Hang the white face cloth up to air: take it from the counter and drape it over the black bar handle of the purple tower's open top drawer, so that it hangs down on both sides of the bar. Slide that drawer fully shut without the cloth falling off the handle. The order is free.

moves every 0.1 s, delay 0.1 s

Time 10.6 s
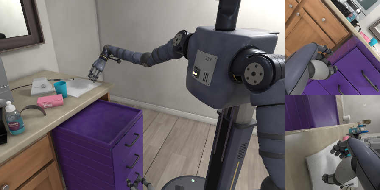C527 R421617554446584493507496400059t515510625i521584626m504584625r488585622l474583611e510582546 L499667392467509594594504533014t516455624i521403626m504450625r487442623l472441610e596616338

Li500505500r500506500l500505500
Li500505500r500505500l500505500
Li500504500
Lt499500500i500505500
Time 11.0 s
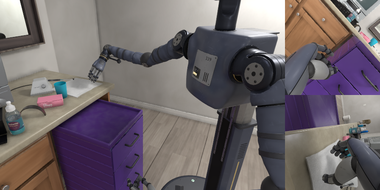C527 R421617554446584493507496400059t515510625i521584626m504584625r488585622l474583611e510582546 L499667392467509594594504533012t516457624i521409625m504449625r487448622l472447609e596616338

Li500505500
Li500505500
Li500505500
Li500505500
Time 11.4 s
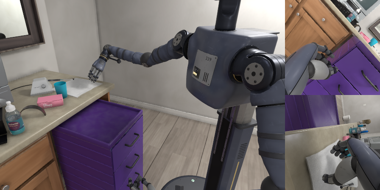C527 R421617554446584493507496400059t515510625i521584626m504584625r488585622l474583611e510582546 L499667392467509594594504533009t516456624i521415625m504449625r487449622l472447609e596616338

Li500505500
Li500505500
Li500505500
Li500505500
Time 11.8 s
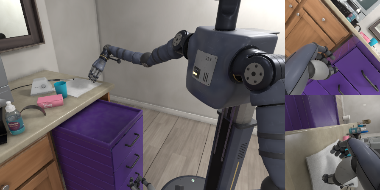C527 R421617554446584493507496400059t515510625i521584626m504584625r488585622l474583611e510582546 L499667392467509594594504533006t516456624i521422625m504449625r487449622l472447609e596616338

Li500505500
Li500505500
R500505501 Li500505500
R500512502 Li500505500
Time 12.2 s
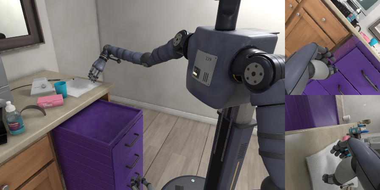C527 R421617554446584493507496400059t515510625i521584626m504584625r488585622l474583611e510582546 L499667392467509594594504533002t515456624i521428625m504449625r487449622l472447609e596616338

R500515503 Li500505500
R500513503 Li500505500
R500510502 Li500505500
R500507501 Li500506500
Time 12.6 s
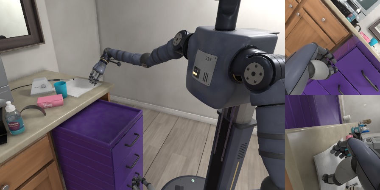C527 R421623555446584493507496400059t515510625i521584626m504584625r488585622l474583611e509583545 L499667392467509594594504533000t515456624i521434626m504449625r487449622l472447609e596616338

R500505501 Li500506500
R500504500 Li500506500
R500503500 Li500506500
R500502500 Li500506500
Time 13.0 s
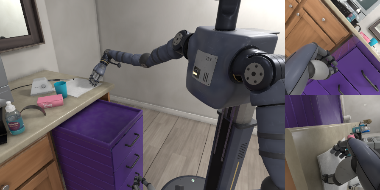C527 R421625555446584493507496400060t514510625i521584626m504584625r488585622l474583611e508583544 L499667392467509594594504533000t515456624i521442626m504449625r487449622l472447609e596616338

Rt501504500i500496500m500495500r500495500l499502498 Li500506499
Lt500496499i500504499m500501500
Rt501504500m500495500r500495500
Rt501504500i500496500m500495500r500495500l500497500
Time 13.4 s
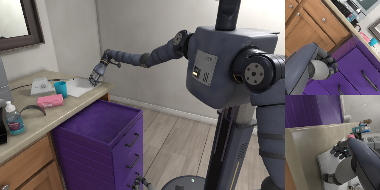C527 R421625555446584493507496400054t514512625i521582626m504580625r488580622l473585609e508583544 L499667392467509594594504533000t515457624i521446626m504449625r487449622l472447609e596616338

Rt501504500i500495500m500495500r500495500l500494500
Rt501504500m500495500r500495500
Rt501504500i501495500m500495500r500495500l500495500
Rt501504500i501494500m500495500r500495500l500495500
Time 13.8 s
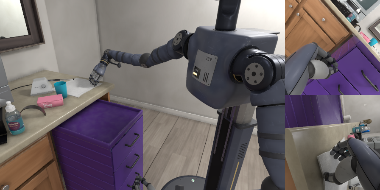C527 R421625555446584493507496400045t514516625i520578626m504574625r488574622l473579609e508583544 L499667392467509594594504533000t515456624i521446626m504450625r487449622l472447609e596616338

Rt501505500i501494500m500495500r500495500l500495500
Rt501505500i500494500m500495500r500495500l500495500
Rt500505500i500493500m500495500r500495500l500495500
Rt500505500i500493500m500495500r500495500l500495500
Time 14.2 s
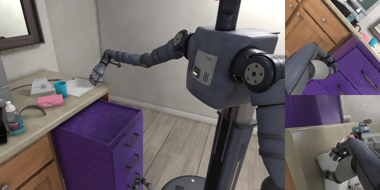C527 R421625555446584493507496400034t515521625i521572626m504567626r488568622l473572609e508583544 L499667392467509594594504533000t515456624i521446626m504450625r487449622l472447609e596616338

Rt500506500i500493500m500495500r500495500l500495500
Rt501506500i500492500m500494500r500494500l500495500
Rt501506500i501492500m500494500r500494500l500495500
Rt501506500i501491499m500494500r500494500l500495500
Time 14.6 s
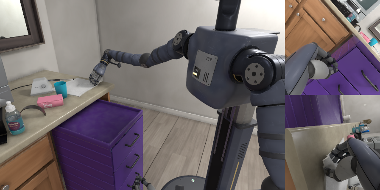C527 R421625555446584493507496400020t515527625i520564626m504560626r488561622l472566609e508583544 L499667392467509594594504533000t515456624i521446626m504450625r487449622l472447609e596616338

Rt500506500i501491499m500494500r500494500l500495500
Rt500506499i500492499m500494499r500494500l500495500
Rt500506500i500494500m500494500r500494500l500495500
Rt500506500i500494500m500495500r500494500l500495500
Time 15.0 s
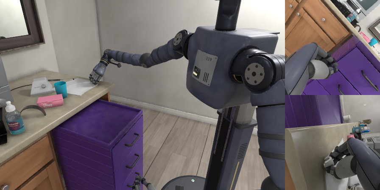C527 R421625555446584493507496400005t515534625i521555626m504553625r488553622l472559609e508583544 L499667391467509594594504533000t515456624i521446626m504450625r487449622l472447609e596616338

Rt500507500i500493499m500494500r500495499l500495500
Rt500509499i500493498m500495499l500495500
Rt501515496i499491497m500494497l500494500
Rt502527490i498485494m501491495
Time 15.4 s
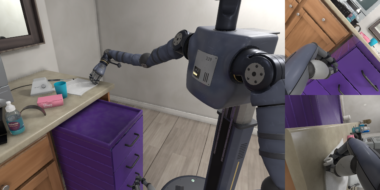C527 R421625555446584493507496400002t515534626i521552626m504550627r488547621l472553609e508583544 L499667391467509594594504533000t515456624i521446626m504450625r487449622l472447609e596616338

Rt504537482i498479490m502488493
Rt505537482
Rm499487493
Ri499479491
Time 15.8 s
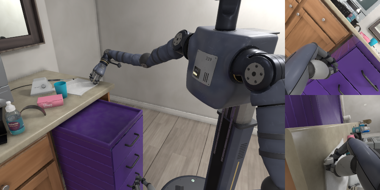C527 R421625555446584493507496400000t516536626i520552626m509551627r488547621l472549609e508583544 L499667392467509594594504533000t515456624i521446626m504450625r487449622l472447609e596616338

hold
hold
hold
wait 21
R506492502499499498500
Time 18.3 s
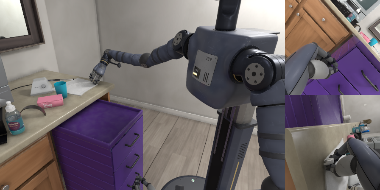C527 R421625555446584493507496400001t516535626i520551626m508551627r488547621l472549609e508583544 L499667392467509594594504533000t515456624i521446626m504450625r487449622l472447609e596616338

R512482505498499497500
R516474506498498496500
R518472505497497496500
R517471504497498496500
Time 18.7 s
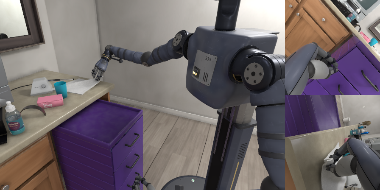C527 R426617557450586489509493401001t516535626i521551626m508551627r488547621l472549609e511581547 L499667392467509594594504533000t515456624i521446626m504450625r487449622l472447609e596616338

R517472503497498495500
R517472500497497495500
R518472496497497495500e511490511
R521469490497497495500e519486517
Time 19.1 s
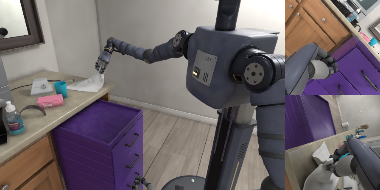C527 R434605557456588484512488401000t516535626i521551626m508551627r488547621l472549609e513578551 L499667392467509594594504533000t515456624i521446626m504450625r487449622l472447609e596616338

R525466483496496494500e523484519
R526464477495496493500e523483517
R526465472495496493500e518489512
R525465470495496493500e515493508
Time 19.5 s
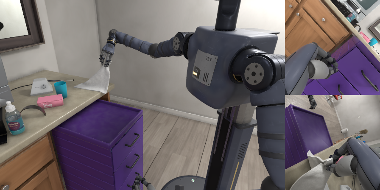C527 R445590549465591477516481403000t516536626i521551626m508551627r488547621l472549609e523571559 L499667392467509594594504533000t515456624i521446626m504450625r487449622l472447609e596616338

R525466470495496493500e511495506
R526466470495496493500e507499503
R526467470495496493500e504503500
R526469469495496493500e502504499
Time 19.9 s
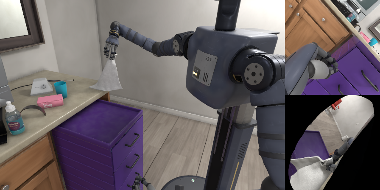C527 R456575535476592470519474405000t516536626i521551626m508551627r488547621l472549609e528569561 L499667392467509594594504533000t515456624i521446626m504450625r487449622l472447609e596616338

R527471467495496493500e502504499
R528474465494496493500e503505499
R529478464494497493500e503507499
R529481462495499492500e503509498
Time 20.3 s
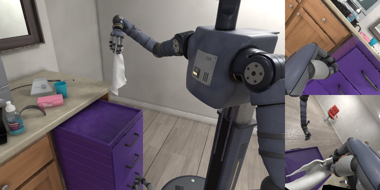C527 R469563520488592462521465409000t516536626i521551626m508551627r488547621l472549609e529571561 L499667392467509594594504533000t515456624i521446626m504450625r487449622l472447609e596616338

R529484461495501491500e505511498
R530488460494502491500e506512497
R530492459494502491500
R530495458495502491500
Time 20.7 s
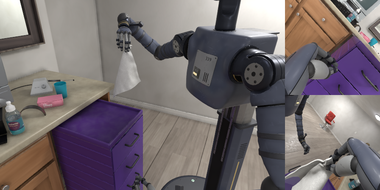C527 R483556503499590457515457411000t516536626i521551626m508551627r488547621l472549609e531575560 L499667392467509594594504533000t515456624i521446626m504450625r487449622l472447609e596616338

R529497458495502491500
R529498458495501492500
R529498458494501492500
R529500458494502491500
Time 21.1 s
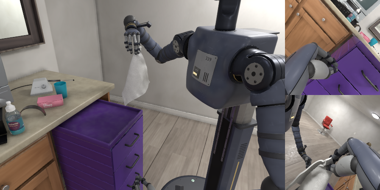C527 R496555484510587451508451413000t515536626i521551626m508551627r488547621l472549609e533580559 L499667392467509594594504533000t515456624i521446626m504450625r487449622l472447609e596616338

R528504458495503491500
R523511463495502493500
R517518471496501495500
R510523478497501497500
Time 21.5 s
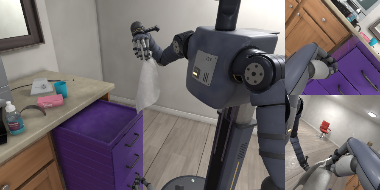C527 R508558467519582446500445416000t515536626i521551626m508551627r488547621l472549609e535584557 L499667392467509594594504533000t515456624i521446626m504450625r487449622l472447609e596616338

R506526483
R503529487e516512496
R501531489
R500531491
